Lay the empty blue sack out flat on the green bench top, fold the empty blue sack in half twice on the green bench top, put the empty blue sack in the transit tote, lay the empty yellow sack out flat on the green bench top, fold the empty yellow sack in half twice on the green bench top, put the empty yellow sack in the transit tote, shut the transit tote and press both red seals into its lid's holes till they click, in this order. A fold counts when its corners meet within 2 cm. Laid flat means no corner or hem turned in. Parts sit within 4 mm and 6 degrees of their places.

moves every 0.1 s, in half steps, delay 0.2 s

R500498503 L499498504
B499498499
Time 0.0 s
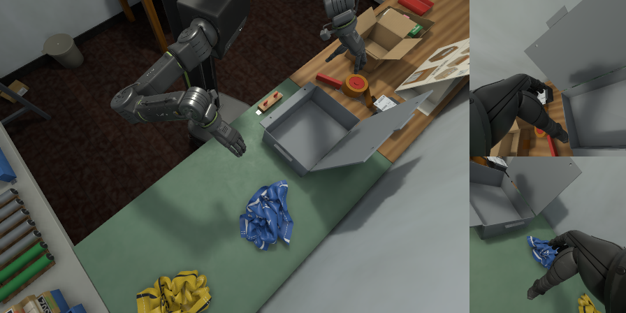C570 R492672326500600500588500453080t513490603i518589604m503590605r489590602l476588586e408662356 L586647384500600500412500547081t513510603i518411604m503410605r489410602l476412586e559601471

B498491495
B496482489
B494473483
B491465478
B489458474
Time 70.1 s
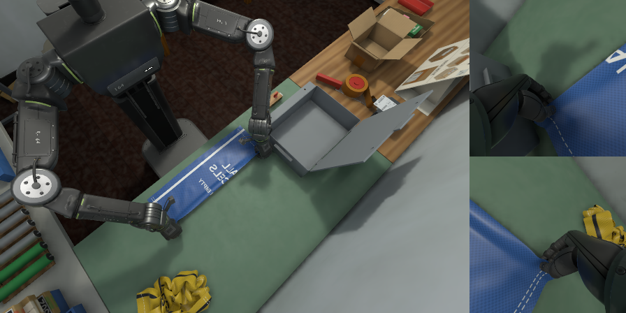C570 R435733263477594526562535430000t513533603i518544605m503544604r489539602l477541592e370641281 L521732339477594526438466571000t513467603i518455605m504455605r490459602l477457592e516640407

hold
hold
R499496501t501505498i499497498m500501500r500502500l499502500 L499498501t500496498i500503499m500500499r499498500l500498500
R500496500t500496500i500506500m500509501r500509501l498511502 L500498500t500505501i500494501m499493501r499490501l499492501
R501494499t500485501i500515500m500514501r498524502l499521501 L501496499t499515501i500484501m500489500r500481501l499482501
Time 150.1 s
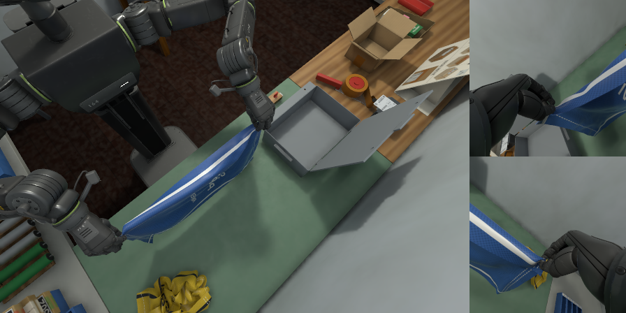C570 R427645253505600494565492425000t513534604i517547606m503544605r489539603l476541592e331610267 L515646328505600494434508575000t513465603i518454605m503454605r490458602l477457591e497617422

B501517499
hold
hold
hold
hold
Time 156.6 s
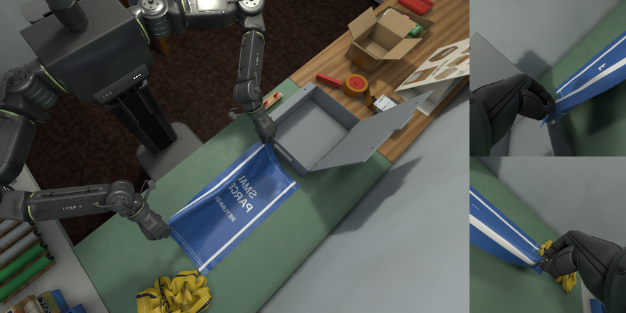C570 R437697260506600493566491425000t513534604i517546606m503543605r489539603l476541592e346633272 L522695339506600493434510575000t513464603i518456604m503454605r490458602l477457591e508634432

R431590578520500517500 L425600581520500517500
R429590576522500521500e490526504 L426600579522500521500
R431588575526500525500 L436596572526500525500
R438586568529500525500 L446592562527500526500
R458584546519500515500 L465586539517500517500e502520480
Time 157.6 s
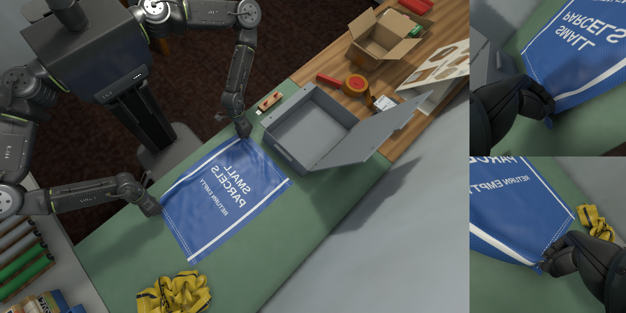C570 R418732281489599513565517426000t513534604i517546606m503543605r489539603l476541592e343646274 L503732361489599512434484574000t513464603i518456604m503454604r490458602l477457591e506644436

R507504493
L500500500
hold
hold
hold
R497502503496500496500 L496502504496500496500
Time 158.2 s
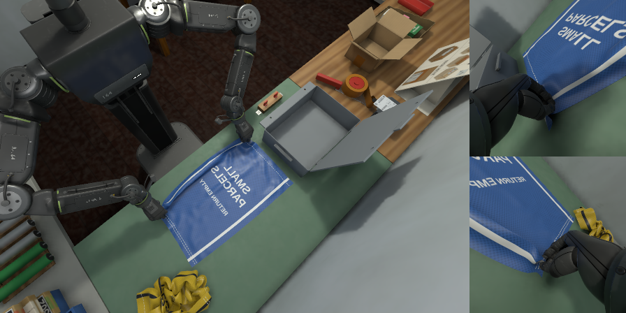C570 R421735278495600507566509425000t513534604i517546606m503543605r489539603l476541592e345650275 L504735358495600507434491574000t513464603i518456604m503454604r490458602l477457591e505648435

R493506504490500493500t500499500i500501500m500506501r499508501l498507502 L493504507491500492500t500503501i500496501m500495501r499493501l498493502
R490508507487500490500t500484502i501515501m500518502r499520502l498519503 L490506510488500489500t500519503i500487502m500485502r499483501l499485503
R489508509486500489500t500474501i500523500m500526501r500530500l501528501 L489506509487502488500t500528502i500477501m500475501r499473501l499473501
R487508510490500490500t500475501i500521500m500523501r501526499l502525499 L489506512490502490500t500527501i500478501r500480499l501477499
R487508510i500522498m500519500r501515498l502516497 L489508512i500474499m500482499r501489499
R486508509497500497500i500516497m500517499r501507499l501508498e493502502 L490506513496500499500i500479498m501488498r501492498l502494498
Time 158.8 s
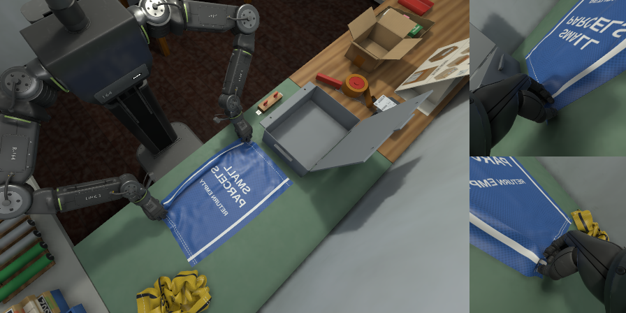C570 R420735278499600501566502425021t513522605i518556606m503555605r488557604l474558595e343652276 L503735359499600501434499575020t513478605i518447605m503442606r489443604l475442595e505649437

R485508510t500495499i500510498m500514499 L489506514i500482497l501497499
R483508512t500494499i500499500m500510499l500504499 L488506516i500495499m500501500
R480508514t499493499i500494501l500501499 L486506517t500505499i500501500m500505501
R480506514t499493499m500501500 L486506520t499508499i499504501m500506501
R480506514t499493500i500497501m500498501 L486506520t499509500i500504502m500504501
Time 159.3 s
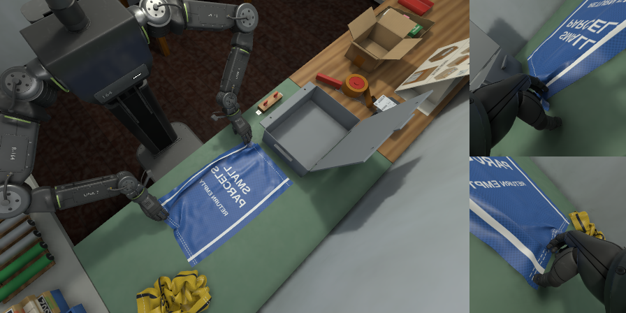C570 R419736280502600498566498425056t513510604i518579604m503579604r490573603l477574592e341653276 L502736361501600498434502575056t513489605i518420603m504422604r489428602l477426592e504649440

R482506513m500496501l500501500 L488504519t499509500i500504501m500503500
R482506513t500494501m500495501 L488504519i500505501
R482506513t501503501i500497500m500499501r500497500l500497500 L488504519m500502500
R483506514t501511500i500494500m500498501 L488504519i500504500
R482506516t501517499i500491500m500497501 L488504519i500503500
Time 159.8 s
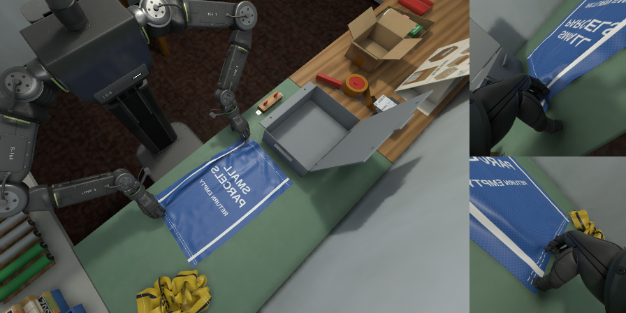C570 R415736283502600498566498425058t512505604i518573605m503578605r490573603l477575591e339653277 L500736365501600498434503575056t513495604i518425605m504428605r489427602l477426592e503649442

R482506513t501516499i500492500m500495500r500498500l500499500 L488504519
R483506512t501510500m500494500r500496500l500497500 L486504517t500501501m499499501
R483500512t501503500i500497500m500494500r500494500l500494500 L488498516
R489470509503500503500i500498500m500494500r500493500l500493500 L490468510503500500500t500500501i499501501
R499438501504500504500t500498500i500498500m500495500r500494500l500494500e487462490 L499436499504500501500
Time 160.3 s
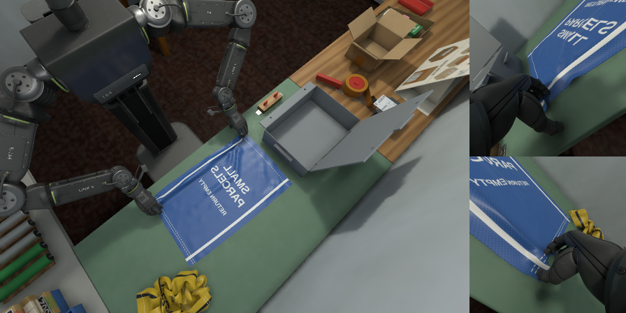C570 R413736285502600498566497425036t513521604i518563605m504576605r490569603l477571592e336654278 L497736368502600498434503575056t512497604i518428605m503429605r489427602l477426592e502649445

R527422484504496504500t499498500m500496500e505456486 L518422464503504503500t500498500
R555430464503494503500t499491501i500505500m500496500r500504500l500504500e529456481 L538430431503506503500t500497499i500499499m501499499e519474466
R580448449501490501500t499486501i500511500m500502500r500510500l500511500e551466482 L556448401501510501500e527486434
R592462439500490500500i500511500m500504500r500511500l501509501e563472483 L566460386501510501500e530492417
R596468437500490500500t500492500 L569468380500510500500e527496409
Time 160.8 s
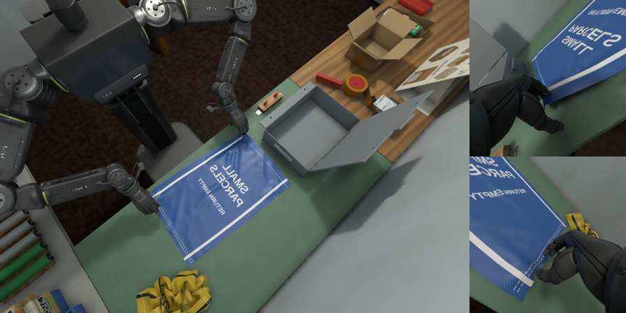C570 R413727285500600500567500426032t513520604i518561605m504569605r490561603l477563592e336648276 L498727367501600499434501575055t512496605i517429606m503428606r489427602l477426592e503645446

R591472440499490499500l500502500 L564470387500510500500e522496410
R566476458 L545476419e514498430
R536486477 L525484454499504499500e508496460
hold
hold
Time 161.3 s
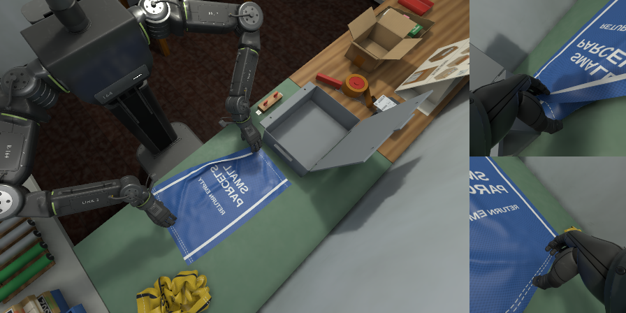C570 R432720272499600500572501431053t512506605i518573605m504572605r490573603l477574592e348643273 L511720343500600501440499580054t512494604i517428605m503427605r489427602l477426592e508643430

hold
hold
hold
hold
hold
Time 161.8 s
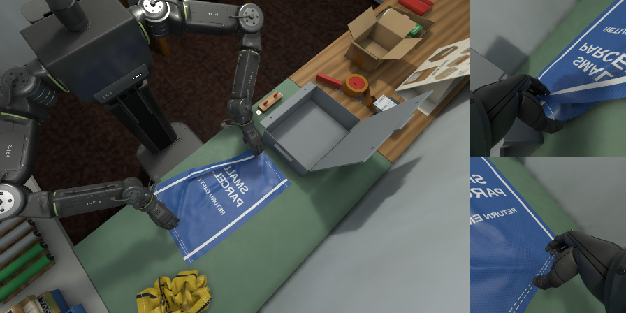C570 R434719271500600500573500431054t512506605i518573605m504572605r490573603l477575592e349643273 L513719340500600500441500580054t512494604i517428605m504427605r489427602l477426592e508643428

L478506532503500503500
L459512563507498507500
L442518589511498508500
L440520597513498510500
L439528592511498508500
L445534583510498507500
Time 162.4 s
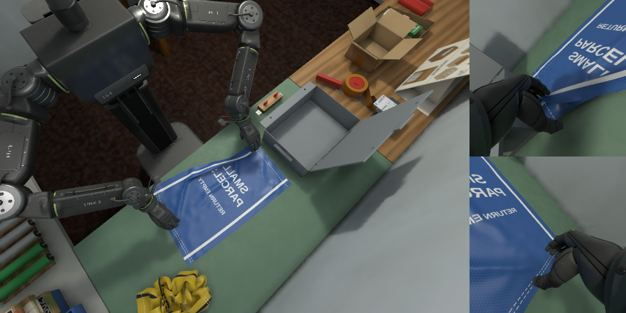C570 R434719271500600500573500431054t512506605i518573605m504572605r490573603l477575592e349643273 L509720346498600502440497580054t512494604i517428605m504427605r489427602l477426592e507643433

L452542570509498506500
L457546562506500506500
L461548557504500504500
L464546552504500504500e493508516
L472534537e496508504
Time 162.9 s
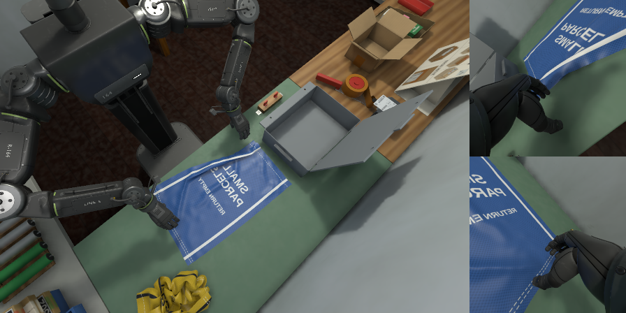C570 R434719271500600500573500431054t512506605i518573605m504572605r490573603l477575592e349643273 L498728364493599509439489579054t512494604i517428605m504427605r489427602l477426592e504644442

Le500502500
hold
hold
hold
L517468477494498494500t500496500i500504500m500503500r500503500l500502500
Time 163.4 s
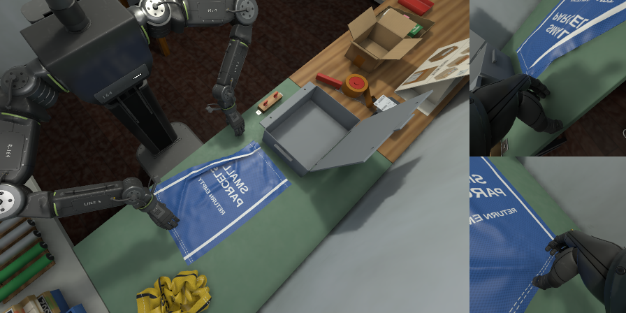C570 R434719271500600500573500431054t512506605i518573605m504572605r490573603l477575592e350643273 L493734371492599511440486579054t512494604i517428605m504427605r489427602l477426592e503645444

L537444450487496490500t500491500i500509500m500508500r500509500l500508500
L562442421484496488500t500487500i500512500m500512500r500513500l500511500
L577462405486498489500t500497500i500501500m499500500r500506500l500505500
L587484395489500492500t501487498i500506499m500502499r500504500l500504500e521506426
L590500392490500490500t500499500i500503500m500504500r500502500e520514413
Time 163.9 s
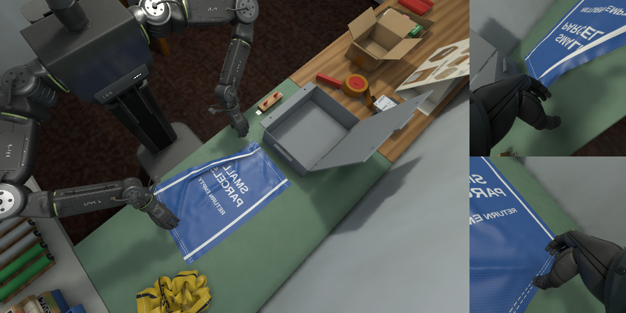C570 R434719271500600500573500431054t512506605i518573605m504572605r490573603l477575592e350643273 L499727363496600505438493578036t512485604i517437605m504436605r489437602l477435592e504644443

L579522404491500492500t500498500m500505500l500503500e515518412
L564542422493500493500t500501501m500504501e507530421
L542554451t500494500i500503500m500501500
L521554476t501482496i500508499m500504499
L507540493t500498500i500501500m500502500
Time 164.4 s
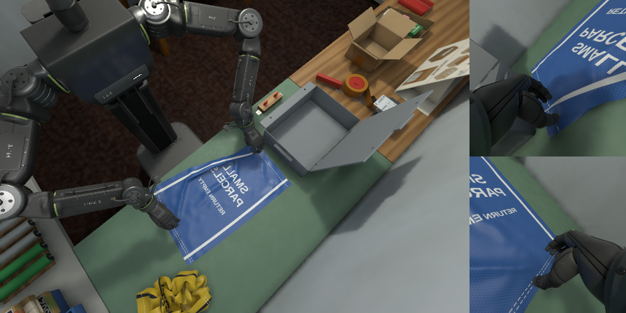C570 R434719271500600500573500431054t512506605i518573605m504572605r490573603l477575592e349643273 L515730343500600500438500578029t513481604i517440605m503439605r490439602l477438592e507647428

Lt500506501i501498500m500501500
R499498501
Lt500512502
Lt500512502
Lt500513502
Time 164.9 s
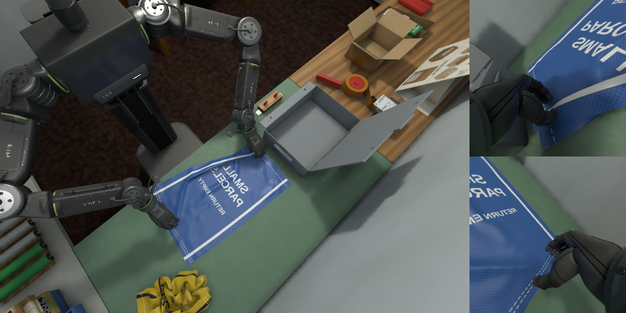C570 R434719271500600500573500431054t512506605i518573605m504572605r490573603l477575592e349643273 L517736341501600499438502578020t513474603i518441605m503441605r490440602l477438592e506651423

Lt500513502
Lt500517501i500495500m500496500r500496500l500496500
L496508507t500523500i500490500m500490500r500491500l500492500
L494508509t501530498i500485500m500485500r500487501l500486499
L493510510t501533496i500483500m500483500r500484501l500484497
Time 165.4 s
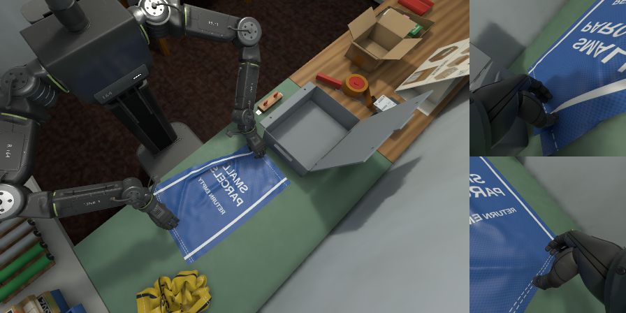C570 R434719271500600500573500431054t512506605i518573605m504572605r490573603l477575592e349643273 L517735341501600499438502578031t512482604i518439605m503439605r490438602l477436592e506651423

L492510511t502531492i499485501m500482500r500482500l500485495
L492506509t502524491i499487500m500483500r500483499
L492506509t501514492m500483500r500489499l500493496
L494506509t500495503i500493498m500487499
L493504510t498488506i500497499m500492499
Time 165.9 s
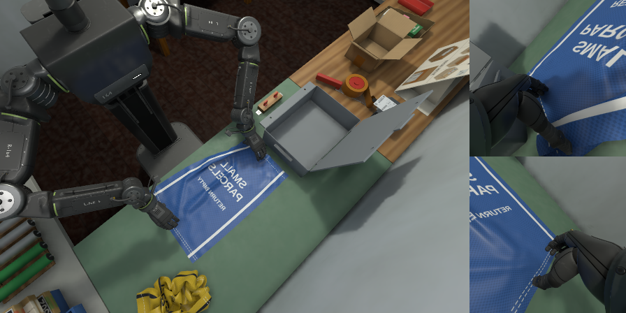C570 R434719271500600500573500431054t512506605i518573605m504572605r490573603l477575592e349643273 L516736342501600499438502578081t514524597i517415605m503415605r489413602l477415588e506651424

L493504510t498486507
L493502510t499491504
L493502510t500493502m500501500
L494502509t500493502m500502501
L494504509t500494502m500505501
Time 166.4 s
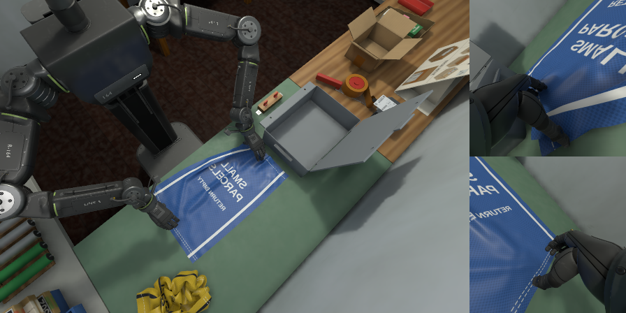C570 R434719271500600500573500431054t512506605i518573605m504572605r490573603l477575592e349643273 L515736343501600499438502578081t513515602i517410604m503404604r489410602l477415587e506651425

L494504509500500500500t500494502m500505501
L493504510m500506501
L493504510t500495502m500505501
L493506510m500505501
L493506510500500500500
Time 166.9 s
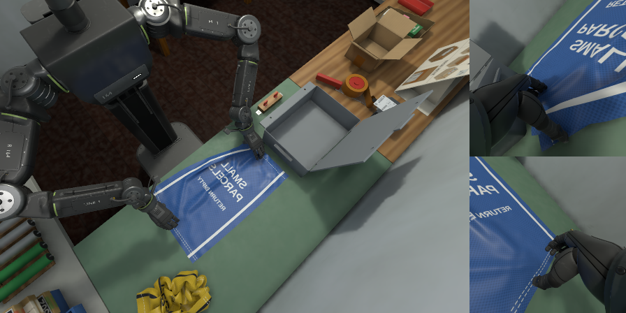C570 R434719271500600500573500431054t512506605i518573605m504572605r490573603l477575592e349643273 L514736344501600499438501578081t513510603i517410604m503408605r489410602l477415587e506651426

L493508510
L492508511t499500500
L492508511t500501500
L492508511
L492508511t500501499
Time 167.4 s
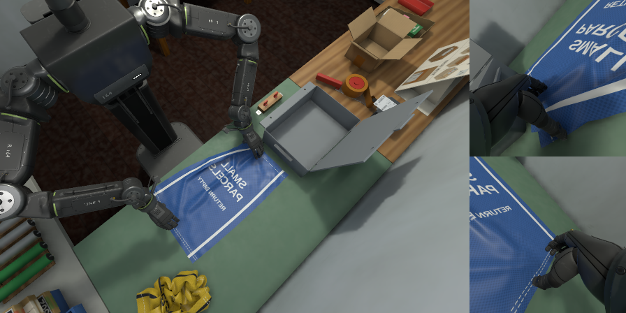C570 R434719271500600500573500431054t512506605i518573605m504572605r490573603l477575592e349643273 L513736345501600499438501578081t512508604i517410604m503411605r489410602l477414587e506651427

L492506511499500499500t501501499
L492504514494500494500t501502499l499498499
L489500517489500492500
L488498519486500489500m501502501
L483498520486500489500t501500500m500499500
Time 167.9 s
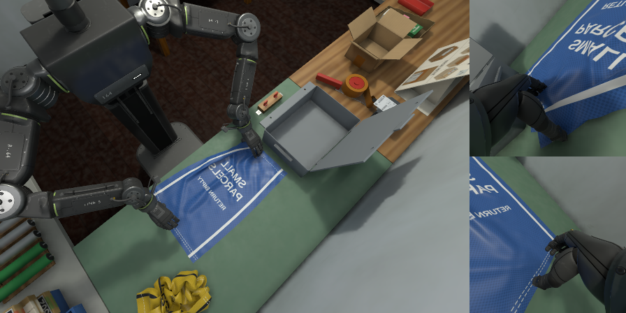C570 R434719271500600500573500431054t512506605i518573605m504572605r490573603l477575592e349643273 L512736347502600498438503578081t512509603i517411604m503412605r489410602l477413587e506651429

L479498527m500498499
L472500532t501499500m500498499
L470502537t501499500
L470494537t501499500
L474464530503500503500t501499500e499474530
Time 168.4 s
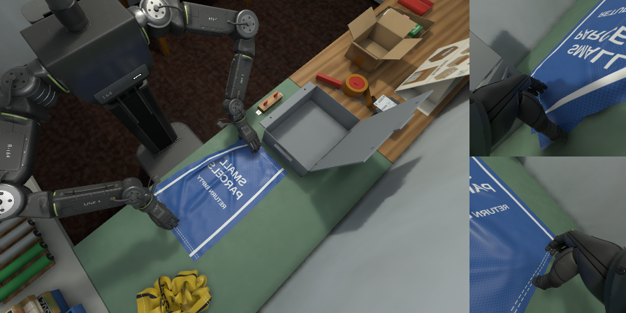C570 R434719271500600500573500431054t512506605i518573605m504572605r490573603l477575592e349643273 L510735350507599491438511578081t513509603i517411604m503411605r489410602l476412586e504653435

L476428516507500507500t501499500e505458521
L477396489514502511500t499502500e514444503
L473392471516504512500t499503500
L478422471513504510500t499503500
L484456482
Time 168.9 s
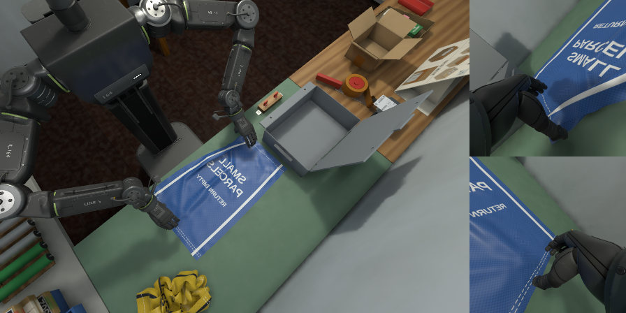C570 R434719271500600500573500431054t512506605i518573605m504572605r490573603l477575592e349643273 L505724354504600495438506578081t514508603i517411604m504411605r489410602l476412586e504647440

L491484494504502504500
hold
hold
hold
hold
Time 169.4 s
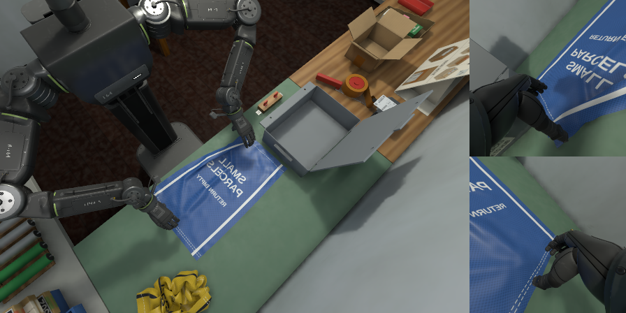C570 R434719271500600500573500431054t512506605i518573605m504572605r490573603l477575592e349643273 L502717351500600500439500579081t513510603i517411604m504411605r489410602l476412586e506643438

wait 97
R517502477500502500500t500503500i500497500m500497500r500498500l500498500 L526502475500496500500t500492501i500503501m500504500r500503500l500502501
R533504454500504500500t500505500i500495500m500495500r500496500l500496500 L554508450500494500500t500487501i500508501m500509500r500509500l500506503
R550506434500506500500i500495500 L579512426499490499500t500484501i500511501m500513500r500512500l501508504
R557506427500506500500t500505500i500495500m500496500r500495500l500497500 L589514416499490499500t500487500i500512500m500513500r500512500
R559506424500506500500t500504500i500498500m500499500l500497500e562500505 L592512416499490499500t500488500i500511500m500513500r500512500l500506503e510510415
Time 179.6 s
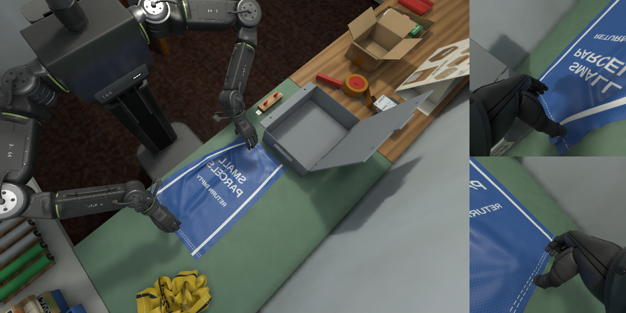C570 R437720267500600500572500430047t512509605i518569605m504569605r490570603l477571592e351643273 L507718347500600500438499578072t513501604i517417605m504417605r489416602l476416588e506644435

R558506425500506500500t501514498i500493499m500496499e568500507 L590512418499490499500t499494500i500512500m500511500r500512500l500510502e507508409
R558506425499506499500t500502500i500498500m500499500e571504510 L589514419499488499500t500496500i500505500m500505500r500505500l500511502e503508405
R557512427499506499500t500498500i500501500e574512516 L591518421499488499500t500498500i500505500m500504500r500505500l500506500
R554530430497504497500e573526523 L589534428t500496500i500501500m499500500l500503500
R547544437i500502500e573538528 L584544439497496494500t500489499i500505500m500502500
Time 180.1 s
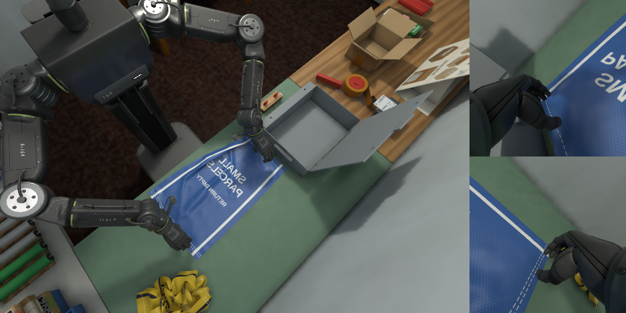C570 R449722252499600501569501427033t513518604i518563605m504565605r490567603l477568592e363644274 L525721330499600500432499574043t513488604i517432605m504433605r489431602l477430592e508646419

R533538457496502496500e556534523 L560538461497498494500t500499500i500501500m500501500
R517524477 L532522481t500503500l500501500
hold
hold
hold
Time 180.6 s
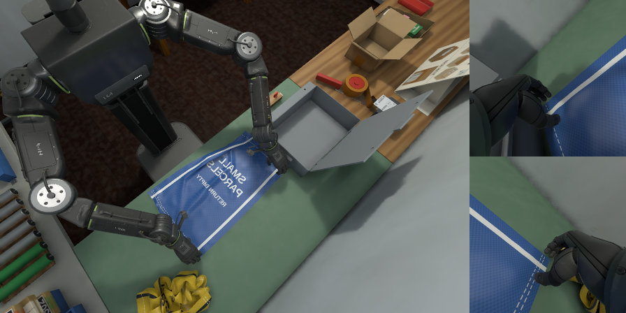C570 R456728241501600500568499426040t512513604i518566605m504566605r490566603l477568592e375648277 L538728320500600499430501572038t513485604i517434605m504434605r490434602l477432592e506650404

hold
R500520497 L503522497
R503540494 L506542494
R501550496 L504552493
R501546499 L501548496
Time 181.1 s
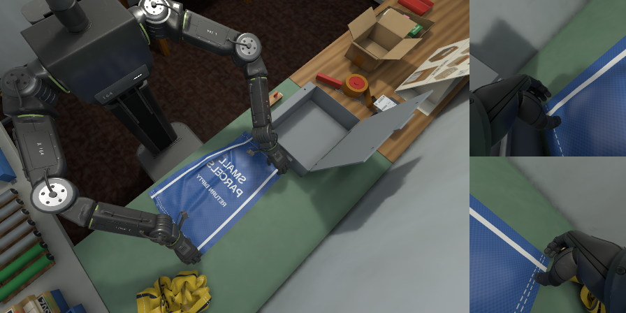C570 R456729241501600499567498426040t512513604i518566605m504566605r490566603l477568592e376649278 L538728320501600499430501571040t513487604i517434605m504434605r490434602l477432592e505651404

R499532501 L499532499
hold
hold
Li501501500
hold
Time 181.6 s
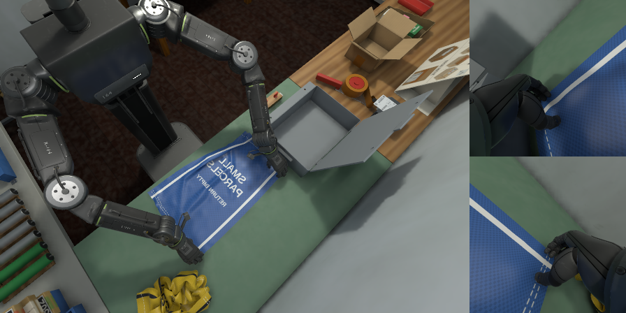C570 R457735241501600499568498426039t512514604i518566605m504566605r490566603l477568592e379654281 L538736319501600499430502571039t513486604i517434605m504434605r490434602l477432592e503655400

hold
Rt501505500i500495500m500495500r500494500l500496500 Lt500495501i500505500m500505501r500506500l500505500
Rt501510500i500489500m500489500r500488500l500490500 Lt500490500i500511500m500511500r500511500l500511500
R500508500t501511500i500488500m500489500r500487499l500489500 Lt500489500i500512500m500512500r500512500l500512500
Rt500511500i500490500m500490500r500494499l500490500 Lt500488500i500508500m500505500r500505500l500507500
Rt500508500i500495500m500496500r500496500 Lt501496500i500506500m500505500r500505500l500505500
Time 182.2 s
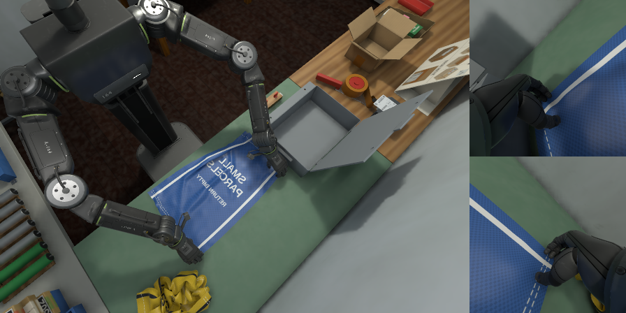C570 R457735241501600499567499426034t512515604i518562605m504561605r490561603l477564592e380654281 L538736319501600499430501571034t512485605i518438605m504439605r489439602l477437592e503655399

Rt500503500i500497500m500497500 L501510501499500499500t501496500
Rt500503500 Lt501498500i500501500m500501500
Rt501504499i500497499r500495500l500497500 Lt502488497i500506498m500502499r500506500l500505500
R499510501499500499500t502516495i500491497m500496499r500494500l500495500 Lt503476492i499512496m500506498l500505500
Rt503525490i499486495m500493498 Lt503474489i499514494m500507497
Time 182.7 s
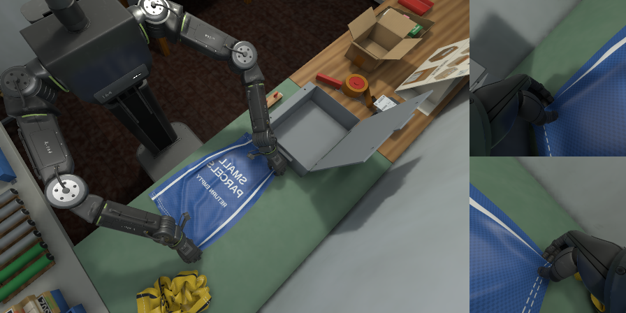C570 R457735241501600499567498426015t512524604i518552605m504552605r490553603l477554592e380655281 L538736319501600498430502571017t512477605i518448606m504447605r489448602l477446592e503655399

Rt503520492i499489496 Lt502484494i499509497r500503500l500503500
Rt502513495i500493498r500498500l501498500 L497506503t501489496i500506498m500502500
Rt501509497i500494499m500498500r500498500l500498500 Lt501493498i500505499m500501501
Rt501505498i500496499r500498500l500497500 Lt501496499i500504500r500502500l500502500
Rt500503499i500497499r500497499 Lt500499500i500503500
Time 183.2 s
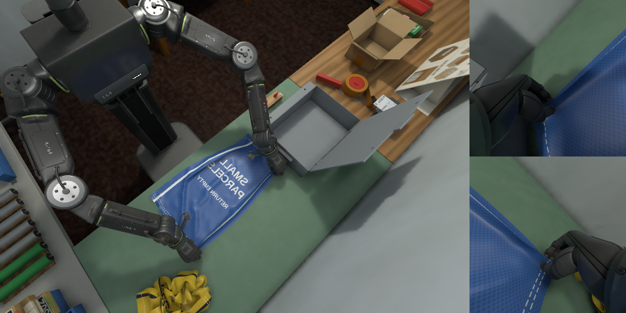C570 R457736240502600498568497426000t513534602i517547603m504548604r490547603l477549592e379655281 L539736319502600498430503572000t513465602i517453604m504452603r489454602l476452592e503656400

Rt500501500i500498500m500499500l500498500 Lt500500501i500502500r500502500l500502500
Rt500499501i500499501m500500501 Lt500500501r500502500l501502500
Rt500498501i500500501 Lt500501500i500501500m500499500
Rt500498501 Lt500502500
R496506501t500502500i500499500m500499500r500499500l500499500 Lt500498499i500503499m500501500r500501500l500501500
R496502501t501506498i500497499m500498500 L497502503t500494498i500504499m500502500
R496500501t501507498i500496499 L497500503t500493498i500504499
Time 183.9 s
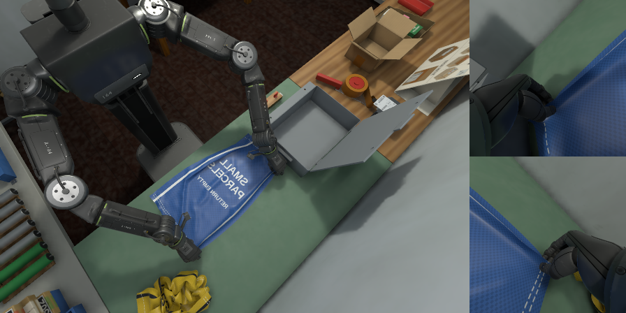C570 R457736240502600498567497426002t513532603i517546605m504547604r490543602l476545592e379655281 L539736319502600498430503571002t513468603i517454605m504452604r489457602l477456592e503656400

R496498501m500497500r500499500l501499500 L497498503
R497496503m500498499
Rm500498499l500499500 L497498503
Rt501507498i500495499m500498499r500499500
Li500505499
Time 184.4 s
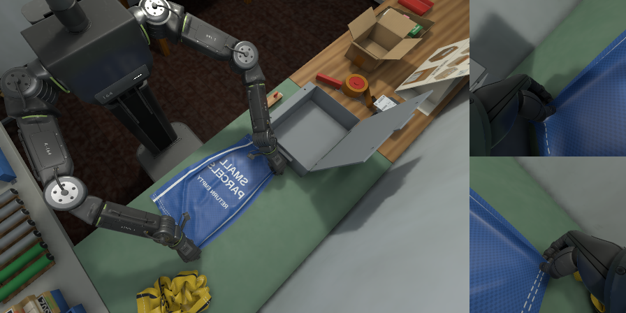C570 R457735240502600498568498426001t513532603i518545605m503546605r490542602l477544592e378654280 L539736319502600498430502571001t513467603i518454605m504453605r489458603l477456592e503655400

hold
Rt500508497i499495498m500497499r500499500l500499500 Lm500502499
Lt500493498i499505498r500501500l500501500
hold
hold
